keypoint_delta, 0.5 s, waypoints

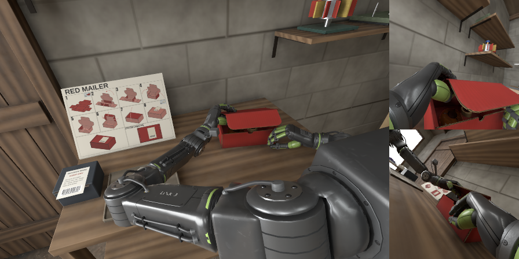R 261 494 570, -74 61 29, -57 -79 22, 0, tips 15 39 125, 21 55 125, 4 54 126, -12 55 122, -28 57 109. L 125 404 662, 86 29 42, 13 67 -73, 6, tips 9 -42 121, 21 -60 125, 4 -66 128, -12 -72 122, -27 -51 108. Base. Camera 1379, -4 57 82, 100 8 0

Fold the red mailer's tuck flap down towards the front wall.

R500500500503505499498498501t500500500i500500501m500500500r500500500l497501500 L498499501501507489501497499t500505500i500496500m500496500r500495500l499495500
